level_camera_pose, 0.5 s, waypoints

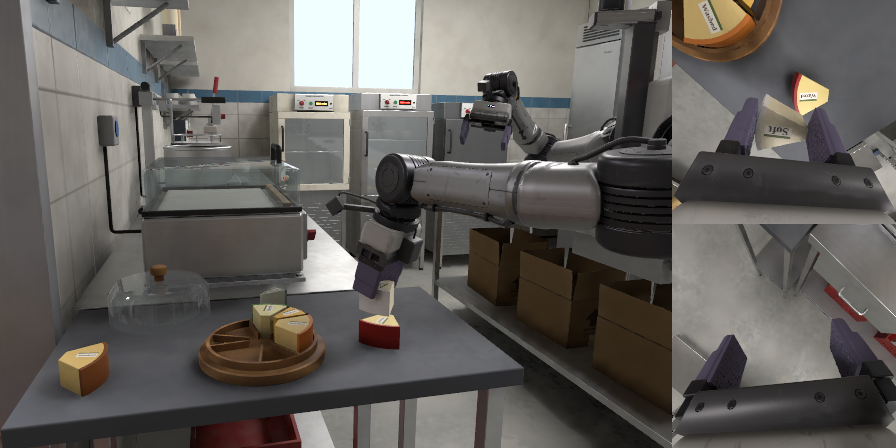R 381 43 1344, -34 82 -46, -89 -12 43, 94. L 66 247 779, -23 96 17, 58 0 81, 55. Base. Camera 1249, 0 20 98, 100 -1 0
R595511586466582454411488543094 L517562445477596517558500581055 B500500500

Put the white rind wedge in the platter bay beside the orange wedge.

L488562433472596496486500599052
